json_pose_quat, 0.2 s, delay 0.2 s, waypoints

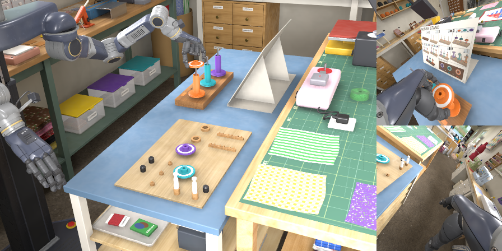R 457 -257 173, 0 0 -100, 100 0 0, 96, tips 15 -12 123, 21 106 124, 4 106 125, -13 107 122, -28 104 102. L 404 590 181, 23 -10 -97, -40 -92 -1, 44, tips 14 -6 124, 15 -85 125, 6 -45 62, -10 -43 56, -22 -42 51. Base. Camera 1282 -827 808, -48 73 -48, 85 53 -5
{"right": {"position": [0.457, -0.257, 0.173], "rotation": [0.001, -0.707, -0.707, 0.001], "gripper": 0.096, "thumb": [0.015, -0.012, 0.123], "index": [0.021, 0.106, 0.124], "middle": [0.004, 0.106, 0.125], "ring": [-0.013, 0.107, 0.122], "little": [-0.028, 0.104, 0.102]}, "left": {"position": [0.404, 0.590, 0.181], "rotation": [0.023, 0.971, -0.202, 0.125], "gripper": 0.044, "thumb": [0.014, -0.006, 0.124], "index": [0.015, -0.085, 0.125], "middle": [0.006, -0.045, 0.062], "ring": [-0.010, -0.043, 0.056], "little": [-0.022, -0.042, 0.051]}, "base": [0.000, 0.000, 0.000]}

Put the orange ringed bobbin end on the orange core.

{"right": {"position": [0.457, -0.258, 0.173], "rotation": [0.001, -0.707, -0.707, 0.000]}, "left": {"position": [0.404, 0.591, 0.153], "rotation": [0.027, 0.972, -0.197, 0.129], "gripper": 0.029, "thumb": [0.016, -0.024, 0.124], "index": [0.016, -0.066, 0.123], "ring": [-0.011, -0.042, 0.056], "little": [-0.021, -0.040, 0.052]}, "base": [0.000, -0.001, -0.001]}
